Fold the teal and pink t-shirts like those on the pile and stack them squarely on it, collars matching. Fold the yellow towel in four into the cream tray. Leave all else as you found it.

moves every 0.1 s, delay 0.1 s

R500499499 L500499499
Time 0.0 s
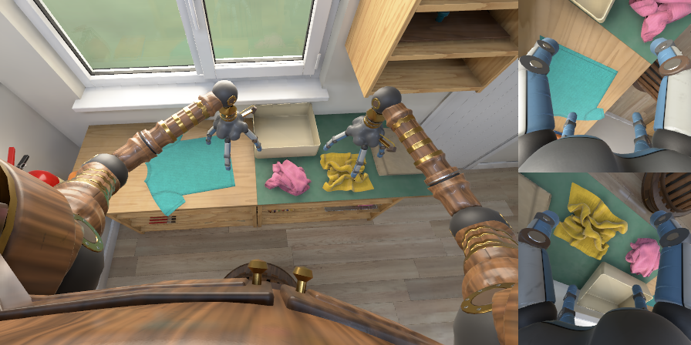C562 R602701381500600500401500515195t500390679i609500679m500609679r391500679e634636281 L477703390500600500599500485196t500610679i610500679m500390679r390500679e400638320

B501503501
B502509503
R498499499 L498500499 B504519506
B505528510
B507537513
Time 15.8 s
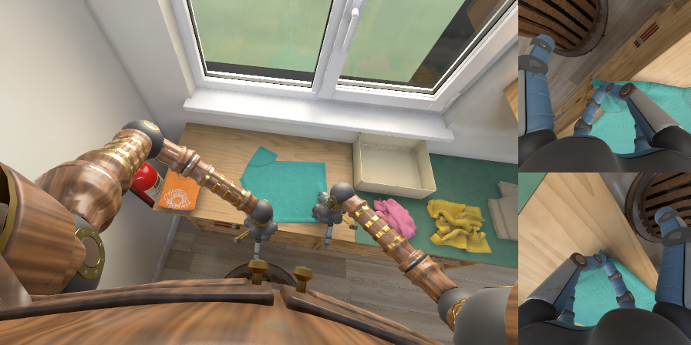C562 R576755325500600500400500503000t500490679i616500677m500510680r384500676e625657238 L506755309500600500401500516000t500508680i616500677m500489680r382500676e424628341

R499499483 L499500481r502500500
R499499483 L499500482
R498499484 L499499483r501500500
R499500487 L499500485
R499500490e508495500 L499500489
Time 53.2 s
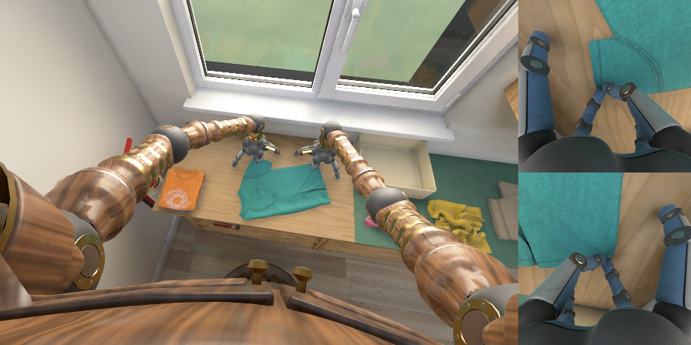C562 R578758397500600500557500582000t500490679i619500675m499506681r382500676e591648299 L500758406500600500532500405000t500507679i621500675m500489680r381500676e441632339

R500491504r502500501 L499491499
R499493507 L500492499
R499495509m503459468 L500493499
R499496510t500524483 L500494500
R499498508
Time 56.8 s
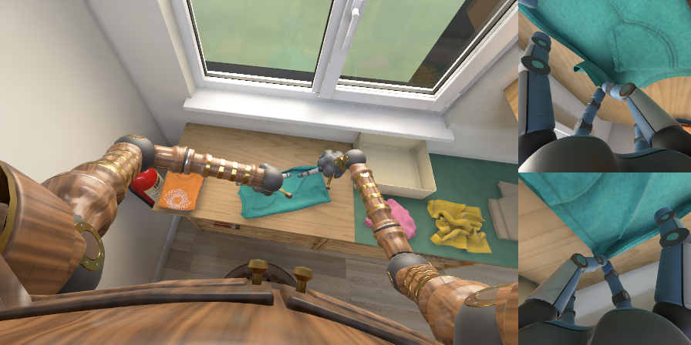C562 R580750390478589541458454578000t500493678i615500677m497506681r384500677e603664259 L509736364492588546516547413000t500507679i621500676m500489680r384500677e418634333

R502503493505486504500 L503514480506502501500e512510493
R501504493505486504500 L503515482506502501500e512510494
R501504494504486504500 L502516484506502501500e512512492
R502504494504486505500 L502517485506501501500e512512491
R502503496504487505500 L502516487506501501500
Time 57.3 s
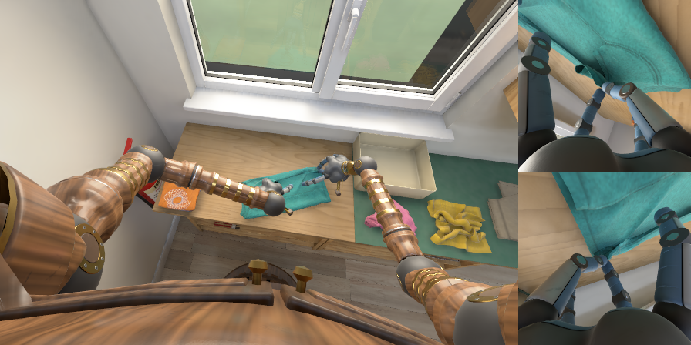C562 R580752387462583541443444560000t500493677i615500677m496506682r384500677e609662258 L511744355492582556512557418000t500507679i621500676m500489680r384500677e424641328

R501503496503488504500 L501516489506502501500
R500502497502490503500 L500513492505502500500
R500501497502492503500 L500509494503501500500
L499505496
L499501498
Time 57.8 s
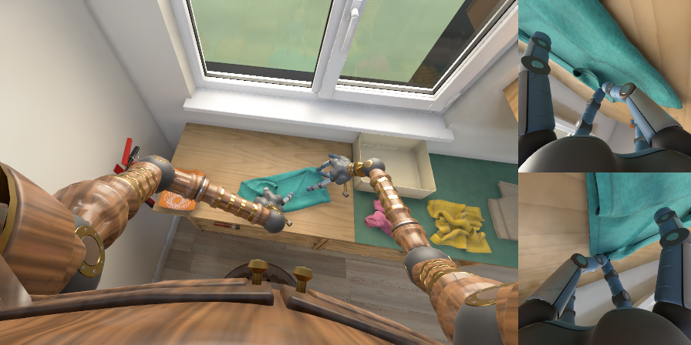C562 R581754385447577536436436543000t500493677i615500677m496506682r384500677e613659263 L512752350493577564509564424000t500507679i621500676m500489680r384500677e429647323

R498499499
hold
hold
hold
L499499500
R498499499 L499500500
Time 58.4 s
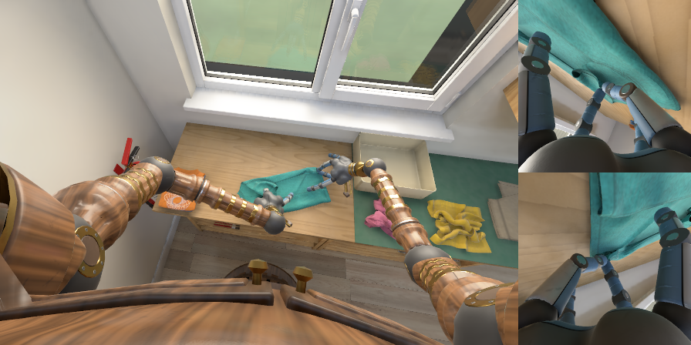C562 R581754385447577536436436543000t500493677i615500677m496506682r384500677e613659263 L512752350493577564509564424000t500507679i621500676m500489680r384500677e429647323

L499500500
hold
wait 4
R500499496 L499499497501500500500
R501499493 L499499493
R502498489501500501500 L499499489501500500500
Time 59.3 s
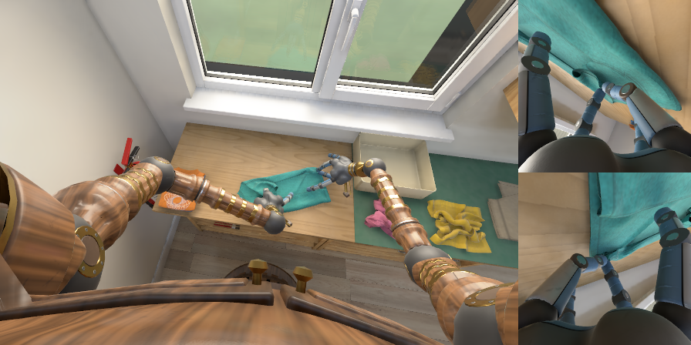C562 R581754384447577536436436543000t500493677i615500677m496506682r384500677e612659262 L512753349493576564509565424000t500507679i621500676m500489680r384500677e429647323

R503498486 L498499486502500500500e502502498
R503498485501500501500 L498499485502500500500e503502498
R502498486501500502500 L498500486502500500500
R501498489 L498500489
R501499493 L498500492
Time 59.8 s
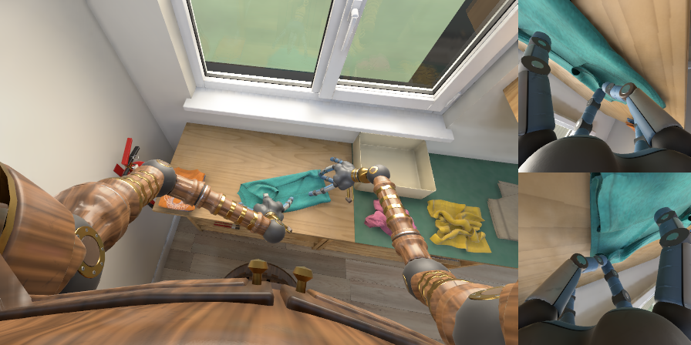C562 R583753378445575537438434542000t500493677i615500677m496506681r384500677e610662254 L511752343493574566509567426000t500507679i621500676m500489680r384500677e430649321

R500499496
R499499498
L499499499
hold
hold
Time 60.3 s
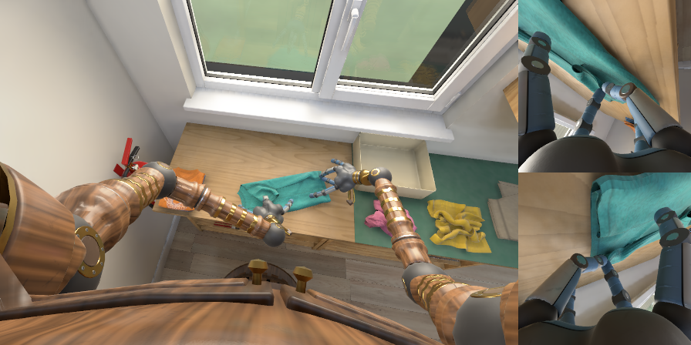C562 R583753377445575537438434542000t500493677i615500677m496506682r384500677e610663253 L511752341493574567509567426000t500507679i621500676m500489680r384500677e430649321

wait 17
Rt500522484 Lt500473481m500540469
Rt500514489i508500496m504473481r492500496 Lt500483487i507500496m500529478r493500496
Rt500495499i517500491m504497492r479500488 Lt500502496i514500492m500506492r483500491
Rt500482503i521500487m504516498r480500488 Lt500516501i522500485m500489498r478500486
Rt500482503i518500488m504521499r484500489 Lt500518501m500485500r480500486
Rt500486502i515500488m502520501r488500491 Lt500515502i511500490m500484503r485500489
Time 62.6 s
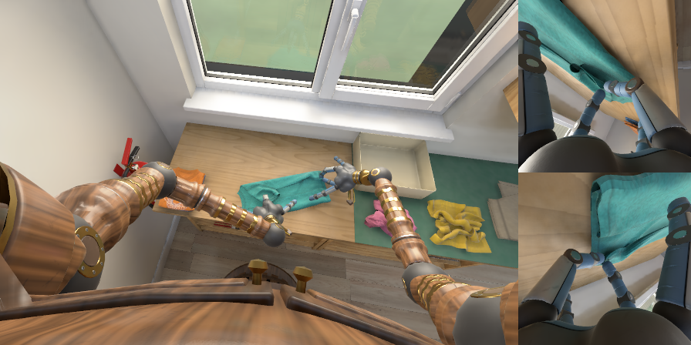C562 R583753377445575537438434542012t500481679i634500667m499513678r365500667e610662254 L511752341493574567509567426012t500517678i638500664m500486676r365500666e430649321

Rt500496500m500509501r491500492 Lt500505500i505500496m500493502
Rt500500499m500501500 Li505500496
Rr496500496 Lt500499500
Rt500501500r497500497
R500498498t500501500r497500497 L499499498
R501497498 L500498497
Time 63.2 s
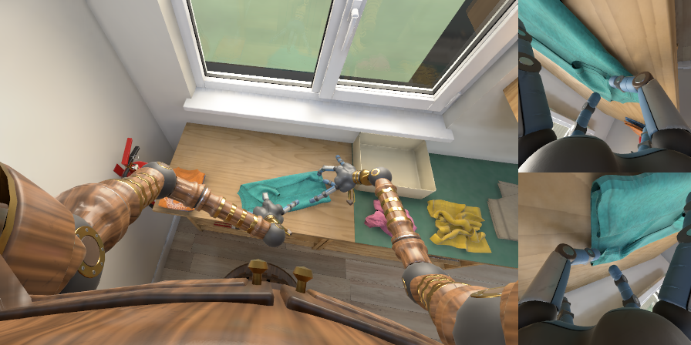C562 R583753377445575537438434542031t500475679i645500657m500525679r359500662e610663253 L511752341493574567509567426031t500525679i644500659m500475679r354500657e430649321

R501497498r497500497 L500497497
R501497497r497500497 L500497497
R501497497r497500497 L499497496
R502496497r497500497 L499496495
R503495496e506498500 L500496495
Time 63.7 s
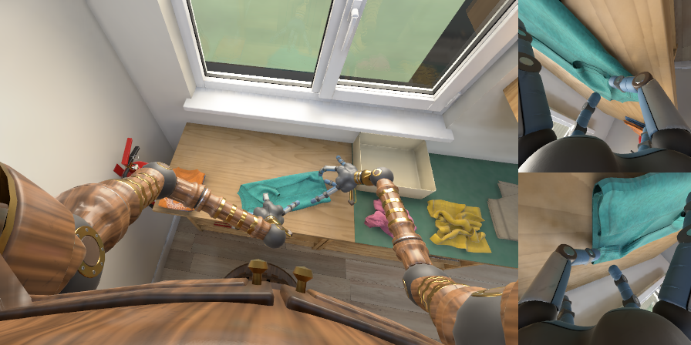C562 R584752376445575537438434542030t500475679i645500657m500525679r362500664e610663252 L512751340493574567509567426031t500525679i644500659m500475679r354500657e430649321

R503493497499500498500r495500496 L500494496497501500500
R503491498497500495500 L500492496493502499500
R503489497495500493500r494500495 L500489496490503499500
R504486496494500491500r495500496 L499487495488505499500e486483516
R502486495494500490500r496500496 L498487497487508500500
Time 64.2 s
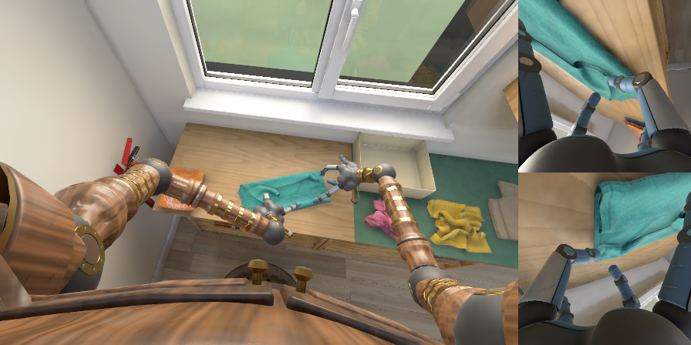C562 R586749375450580534434439545030t500475679i645500657m500525679r358500662e613661251 L512748338495580560507560420031t500525679i644500659m500475679r354500657e426646323

R499486494494501491500 L498487499487511502500
R496487492493501491500 L496487501489513503500
R496487491493501491500 L494488503490514503500
R495487490494501492500 L493489504490515504500
R494488489494502492500 L491489505490515504500e493467524
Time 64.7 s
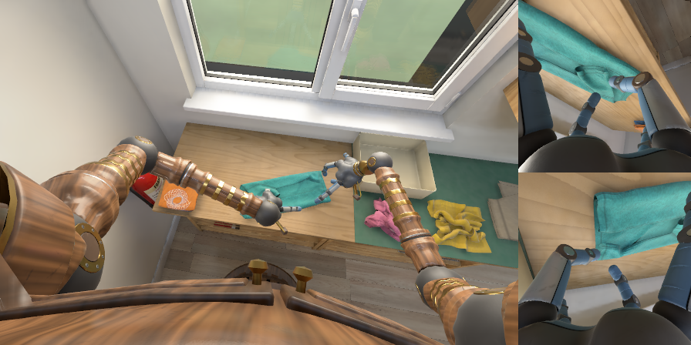C562 R587742371466591524426458552030t500475679i645500657m500525679r355500658e617660251 L511741337502591541487541410031t500525679i644500659m500475679r354500657e418634334

R493489487493502492500 L489489507490515504500e493465524
R492489486493502492500 L487490509490515504500e493464522
R490490484494501491500 L485491511490515503500e494463521
R489491483494501491500 L483492512490515503500
R488492482493502492500 L482493514490515504500
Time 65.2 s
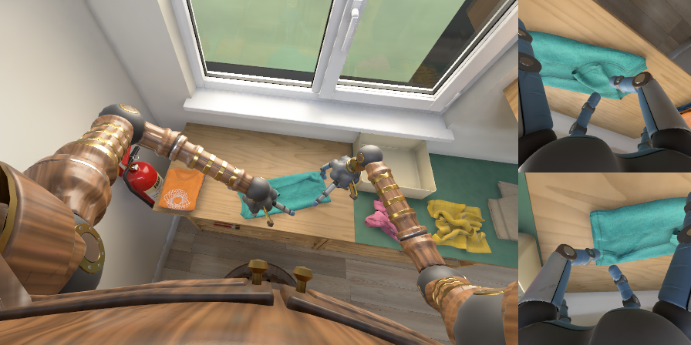C562 R584736363481597514423477559030t500475679i645500657m500525679r354500658e618659251 L505736341505597523458523412031t500525679i644500659m500475679r354500657e414615346

R487492481493502492500e500498510 L481493516490514504500
R486494481494501492500 L481494517491513504500e496473510
R486495483495501493500 L482496517492512503500e490486502
R486497486495501495500 L485497514494509502500e488497497
R489498489496501496500 L488498511495507502500e489505494
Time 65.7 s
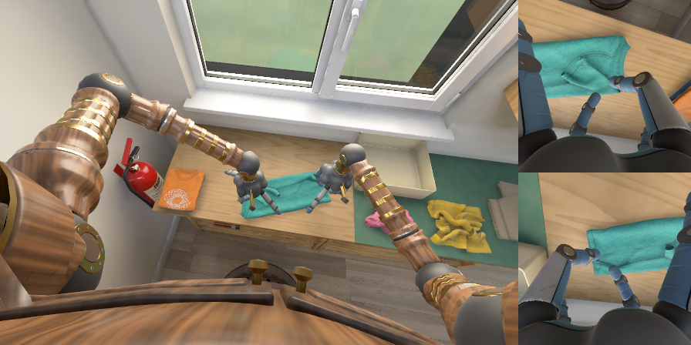C562 R578733353497600504423495563030t500475679i645500657m500525679r354500658e617659253 L495733349502600505435505424031t500525679i644500659m500475679r354500657e411600352

R494499493 L493499505
hold
R501499499
hold
hold
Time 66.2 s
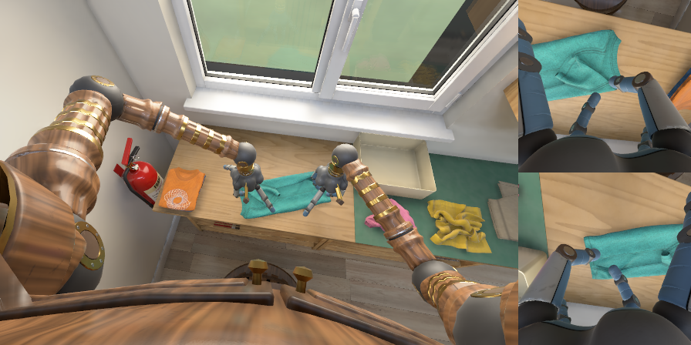C562 R575732351500600500423500564030t500475679i645500657m500525679r354500658e616660254 L492733352501600500430501428031t500525679i644500659m500475679r354500657e408601350

hold
hold
L500500498
hold
hold
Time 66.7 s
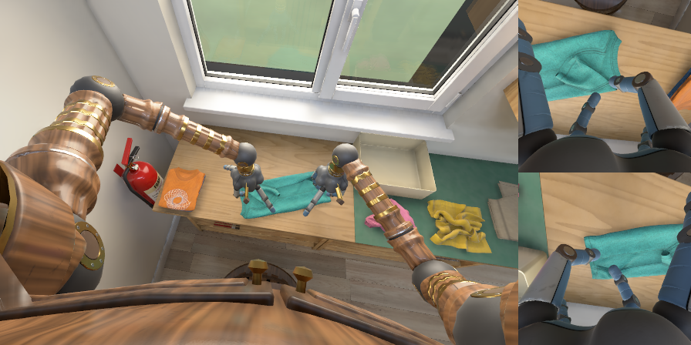C562 R575732351500600500423500564030t500475679i645500657m500525679r354500658e616660254 L493733352500600500430501428031t500525679i644500659m500475679r354500657e408601350

hold
L499499499t500504501i500500499m500496501r502500501
Lt500524507i492500506m500476506r510500508
Lt500550508i481500513m500446507r522500515
Lt500566501i474500514m500435502r530500518
Lt500551495i483500508m500440493r526500513
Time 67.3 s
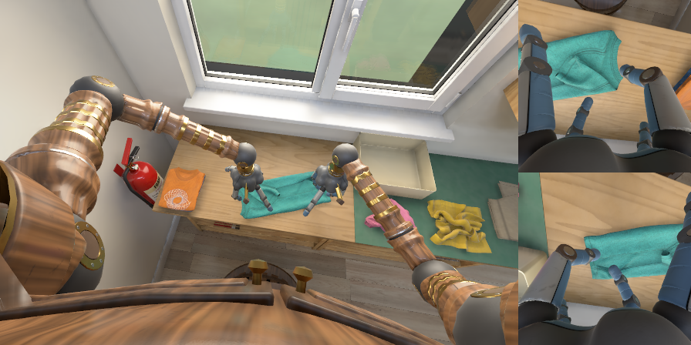C562 R575732351500600500423500564030t500475679i645500657m500525679r354500658e616660254 L492733352500600500430501428131t500576687i623500675m500426687r375500672e408601350

Lt500533492i488500504m500464492
Lt500516494i495500501
Lt500508497
hold
Rt500499501m500501501
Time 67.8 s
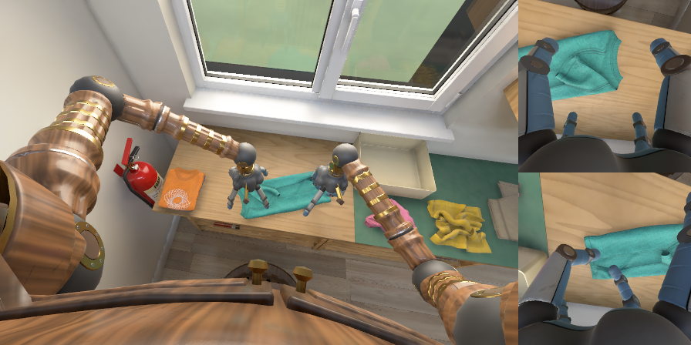C562 R575732351500600500423500564030t500475679i645500657m500525679r354500658e616660254 L492733352500600500430501428196t500610679i610500679m500391679r390500678e408601350

Rt500486505i495500505m500514505r505500505 Lt500499500
Rt500461508i483500513m500542508r517500513 Lt500499500
Rt500438504i471500518m500563504r529500518
Rt500439497i470500516m500564496r530500516
Rt500457492m500546492
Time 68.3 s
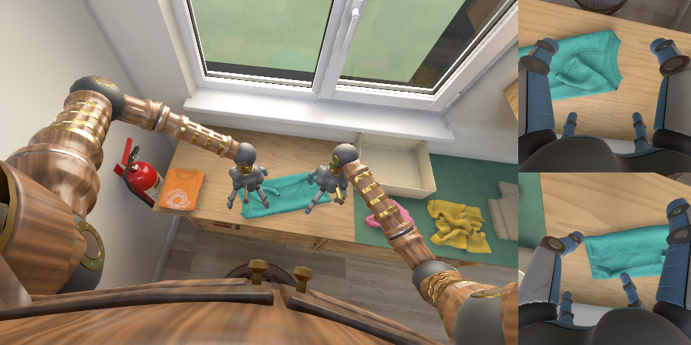C562 R575732351500600500423500564134t500422687i623500673m500576687r377500673e616660254 L492733352500600500430501428196t500609679i610500679m500390679r390500678e408601350

Rt500478493
hold
Rt500496499
Rt500499500
Rt500506500i497500500m500498499r503500500 L500499499500501500500t500498500i498500500m500502499r503500500
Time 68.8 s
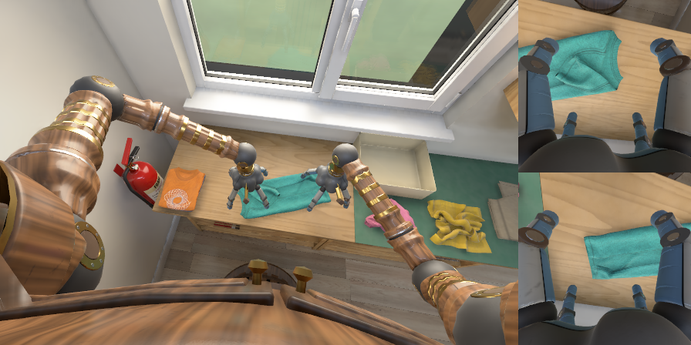C562 R575732351500600500423500564195t500389679i610500679m500609679r390500679e616660254 L492733352500600500430501428196t500609679i610500679m500390679r390500678e408601350

R496500497t500513500i492500500m500492499r508500500 L498499500500504500500t500492500i492500500m500508499r509500500
R492500496t500512500i488500500m500489500r512500500 L496500502500507500500t500488500i488500500m500511500r513500500
R489499494t500508500i488500500m500488500r511500500 L495500504500510500500t500490500i489500500m500512500r512500500
R486499493500499500500t500505500i488500500m500488500r511500500 L494499505500514500500t500493500i489500500m500512500r512500500e498497500
R484499492t500504500i488500500m500489500r511500500 L492499506500516500500t500495500i489500500m500511500r512500500e493503496
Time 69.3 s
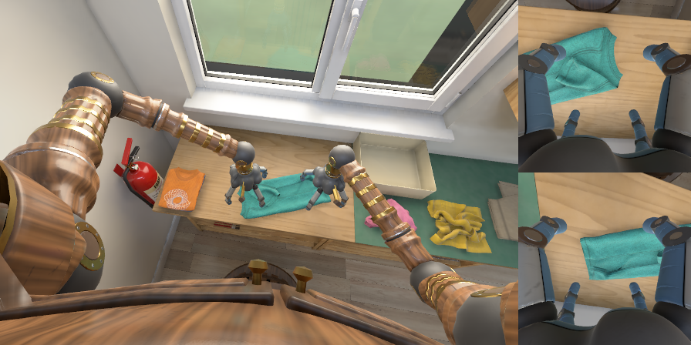C562 R571733349500600500423500564169t500405679i594500679m500594679r405500679e614661253 L490733354500600500419500441170t500596679i595500679m500406679r407500679e408599351

R482499491t500505500i488500500m500488500r511500500 L491499506500517500500t500495500i489500500m500512500r512500500e495498499
R481500491t500506500i488500500m500488500r511500500 L491499506500518500500t500494500i489500500m500512500r512500500e494501497
R482500491500499500500t500507500i488500500m500488500r511500500 L491499507500519500500t500492500i489500500m500512500r512500500e493502496
R482500491t500508500i488500500m500488500r511500500 L492500507500519500500t500491500i489500500m500512500r512500500
R482499492t500509500i488500500m500488500r512500500 L494499506501518500500t500491500i489500500m500512500r512500500e499497501
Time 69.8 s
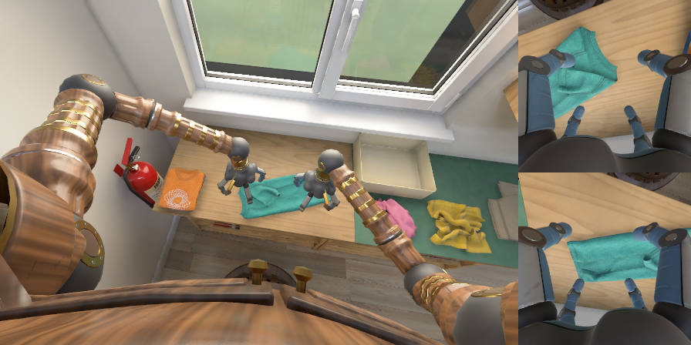C562 R562733345500600500422500563143t500414679i577500679m500577679r421500679e612662252 L486733357501600500405500469144t500586679i579500679m500423679r424500679e404599349

R482499492499499500500t500509500i488500500m500488500r512500500 L495499506501518500500t500491500i489500500m500512500r512500500e495503497
R482499492t500509500i488500500m500488500r512500500 L494499505500518500500t500491500i488500500m500512500r512500500e497501498
R482499492500499500500t500509500i488500500m500488500r512500500 L494499505500518501500t500491500i488500500m500512500r512500500e496503497
R482500492t500510500i488500500m500488500r512500500 L495499506500518501500t500490500i488500500m500512500r512500500e496504497
R482500492t500512500i488500500m500488500r512500500 L496499505500518500500t500488500i488500500m500512500r512500500
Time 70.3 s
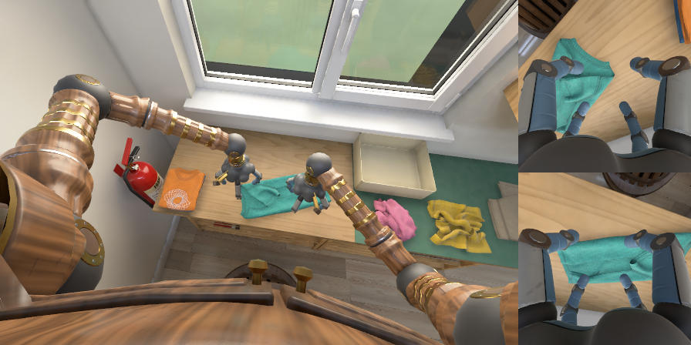C562 R552732341500600500421500562110t500429679i558500679m500559679r439500679e608664253 L483732361500600500400500504110t500571679i561500679m500441679r442500679e402598348

R482499492500499500500t500512500i488500500m500488500r513500500 L498499504500519500500t500488500i487500500m500512500r512500500
R482500492t500512500i488500500m500488500r513500500 L499500504500519500500t500488500i487500500m500512500r512500500e501501500
R483500493t500513500i487500500m500487500r513500500 L500499504501518500500t500488500i487500500m500512500r512500500e499506497
R482499493t500513500i487500500m500487500r513500500 L499499503501518500500t500487500i487500500m500513500r512500500e503500501
R481500492500499500500t500513500i487500500m500487500r513500500 L499500504500518500500t500487500i487500500m500513500r512500500
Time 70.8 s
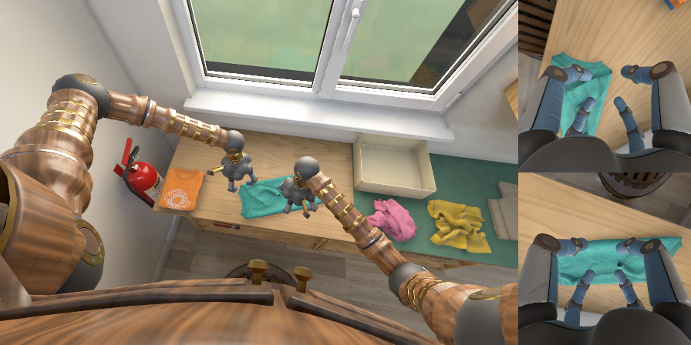C562 R542733338501600500421501561071t500449679i539500679m500540679r459500679e603666253 L482732364500600500408500540072t500551679i542500679m500460679r461500679e401598348

R482501491t500513500i487500500m500487500r513500500 L500501504500518500500t500487500i486500500m500513500r512500500e502503500
R483501491500499500500t500513499i494500499m500494499r507500499 L501500504500518500500t500487500i493500500m500506500r506500500e499507497
R483501491t500513499i495500499m500494499r507500499 L500501503500518500500t500487499i493500499m500506499r506500499e503501501
R482501491t500502499i495500498m500495498r505500498 L500501504500519500500t500495499i495500498m500504498
R482502491500499500500t500507496i484500493m500484493r516500493 L501502504500519500500t500492496i483500493m500516493r516500493e503504500
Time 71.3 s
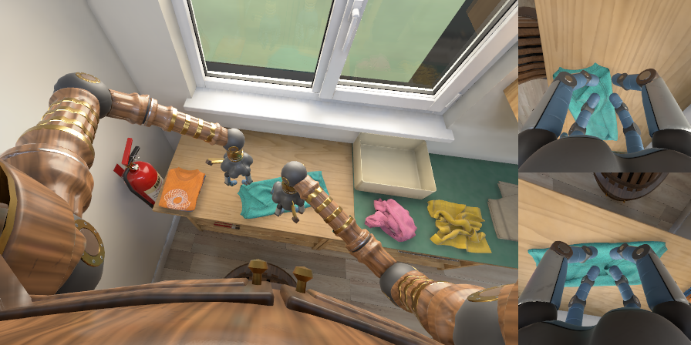C562 R532733333501600499420501560036t500470678i526500679m500526679r473500679e598667253 L482733367500600500428500569037t500530679i527500679m500473679r474500679e403598349

R483502491t500503500i500500501m500500501r501500500 L500502504501518500500t500497500i499500500m500501500r501500500e499509496
R483502491t500501501i504500502m500504502 L500502503501518500500e503503500
R482503492500499501500t500500502 L501502503500518500500t500499502
R482504493t500501501i502500501m500501501r498500501 L501503503500518500500t500496498i493500497m500507497r506500497e503506499
R483504494500499500500t500508496i487500493m500486493r513500493 L501503503500519500500t500488493i480500489m500520489r519500489e499510496
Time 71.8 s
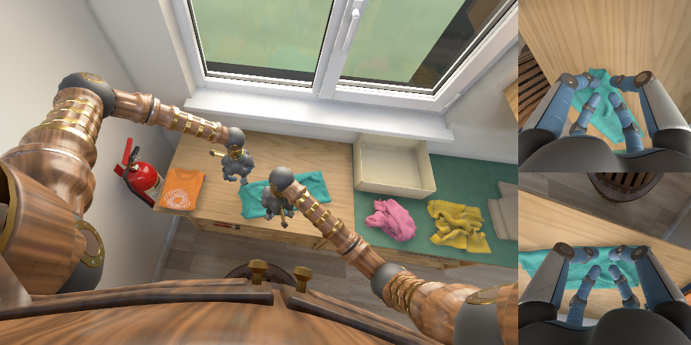C562 R520736329500600499419501558032t500473679i524500678m500524679r476500678e591669253 L482735370500600500460500592028t500525678i523500678m500478678r478500678e404599349

R482503494t500501500i501500500m500501500r499500500 L500503501500519500500t500500501i502500501m500498501r498500501
R482503495t500502499i497500499m500497499r503500499 L500503502501518500500
R482504496501499500500t500507497i491500496m500491496r509500496 L501504502501518500500m500488506e502507498
R482505498t500514493i481500489m500481489r519500489 L501504500500518500500r495500502e500512495
R482504500t500496502i506500503m500506503r494500503e473504494 L501504499500518500500
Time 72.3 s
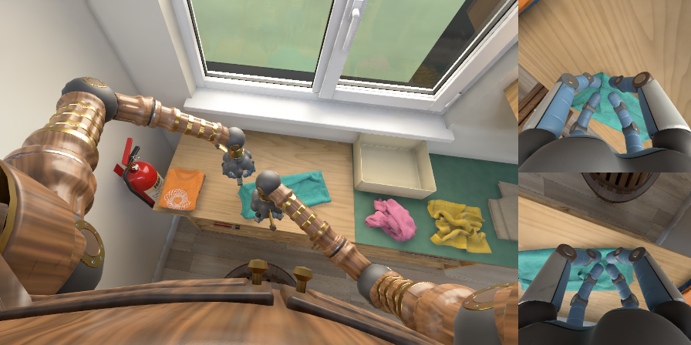C562 R511738328501600499418501557013t500481675i514500674m500513674r486500673e584671253 L482738371500600500492500600029t500525679i524500678m500476678r477500678e405601348

R482505501t500492506i514501507m500514507r486500507e469505492 L501504499500518500500
R484505502501499501500t500492505i513501506m500513506e469505490 L501505498500515500500e504505500
R488505500501499500500e472503489 L501505498501512500500e499512494
R491506499e485500498 L501505497501510500500e499512494
R490507499 L502506497500510500500e503507498
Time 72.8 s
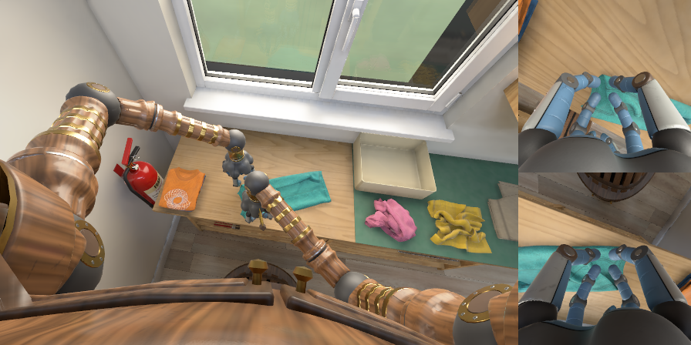C562 R502741328501600499417501556029t500476679i524500679m500524679r476500679e569673248 L482741371500600500521500598030t500525679i524500679m500475679r475500679e405604347

R486509502 L503509496500513500500
R483511503500499501500 L504511495500515500500e506510498
R482512503 L504512495500515500500e502516493
R483512502 L503512494500515500500e504514495
R486509501 L503510494501512500500e508507500
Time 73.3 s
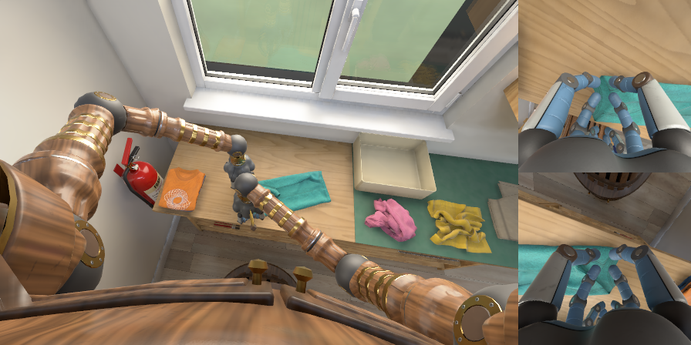C562 R493747330501600499417501556030t500475679i525500679m500525679r475500679e570671259 L483747369500600499546501589030t500525679i524500679m500475679r475500679e407609345

R490506501 L502507495501509500500e507503501
R495503501
L501500498
hold
hold
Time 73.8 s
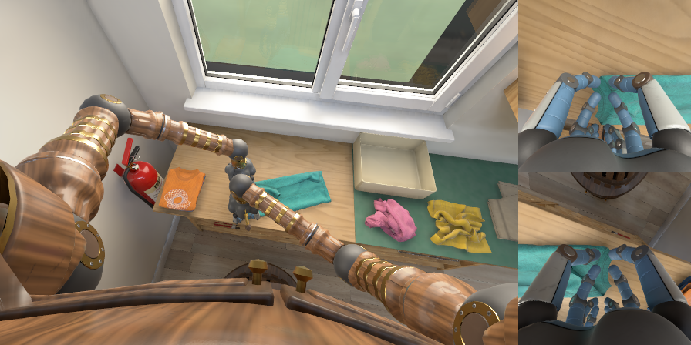C562 R489750331500600499417501556030t500475679i525500679m500525679r475500679e570669266 L484750368500600500556500583030t500525679i524500679m500475679r475500679e409611346

R501499498500499500500
hold
L501499499
hold
hold
R503503500501500500500 L502503498
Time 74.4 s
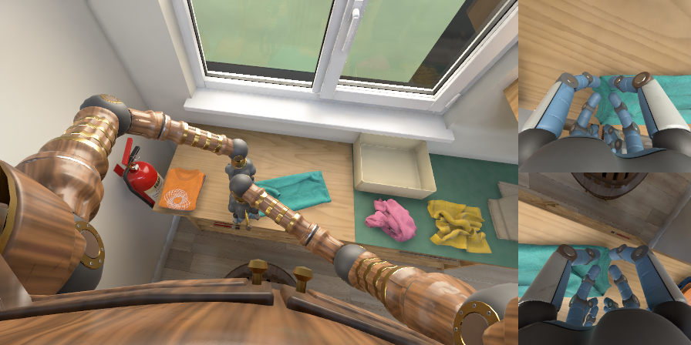C562 R489750331500600499417501555030t500475679i525500679m500525679r475500679e570669266 L484750368500600500555500583030t500525679i524500679m500475679r475500679e409611346

R504508500 L502507497
R503510499 L501510497
R502511499 L501511499
R501511499 L501511499
R501509499 L501509499
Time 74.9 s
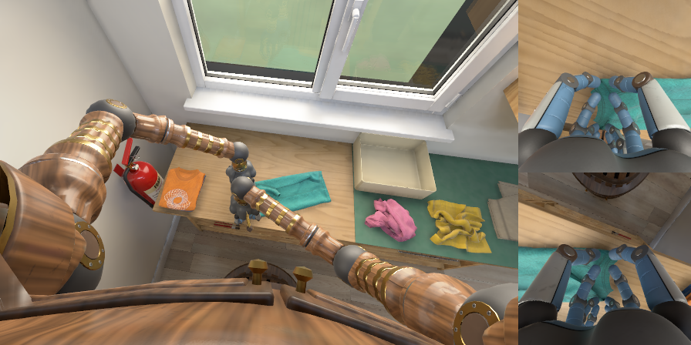C562 R490756331501600500416501555030t500475679i525500679m500525679r475500679e570669265 L485755367500600500555500583030t500525679i524500679m500475679r475500679e411614344

R501507499 L501507499
R501506499 L501506498
R501505499 L501505499
R501503499 L500503499
L500501499
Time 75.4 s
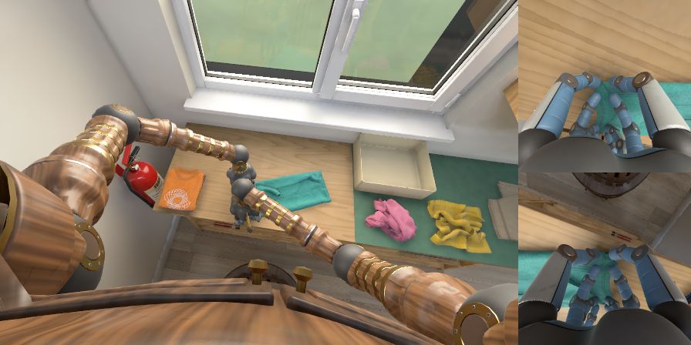C562 R490759332501600500417500555029t500476679i525500679m500525679r476499678e569669266 L485759368500600500555500583030t500525679i524500679m500475679r476500678e413617344

Rr499501501 Lr499500501
hold
R501502498500501501500
Lr498500502
Rr498501501
Rt500502501i497500500m499497500r501500501 Lt500497500i497500500m500503500r501500501
